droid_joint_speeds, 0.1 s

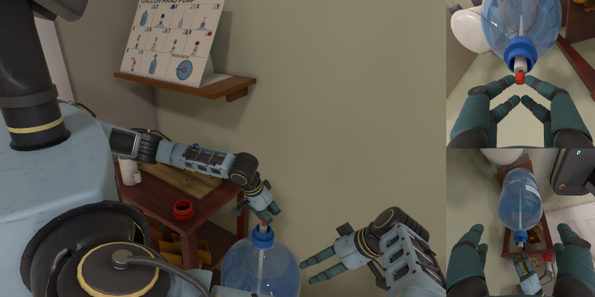R joints 71 40 -86 73 110 -62 -159, 545 -130 894, -2 54 -84, -100 -3 0, 112, tips 19 -66 131, 19 66 131, -19 66 131, -19 -66 131. L joints 51 29 -69 94 34 -78 -29, 552 101 864, 44 0 -90, -2 100 -1, 13, tips 19 13 131, 19 -16 131, -19 -8 129, -19 8 129. Torso joints 737. Base. Camera 79 -408 1453, 47 75 -46, 85 -53 -1

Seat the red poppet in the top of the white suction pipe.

[0.00, 0.00, 0.00, 0.00, 0.00, 0.00, 0.00, 0.00, 0.000, 0.000, 0.000, 0.000, 0.000, 0.000, 0.000, 0.000, 0.000, 0.000, 0.000, 0.000, -0.03, -0.02, -0.02, -0.05, -0.03, 0.05, 0.00, 1.00, 0.000, 0.000, 0.000, 0.000, 0.000, 0.000, 0.000, 0.000, 0.000, 0.000, 0.000, 0.000, 0.000, 0.000, 0.000, 0.00]
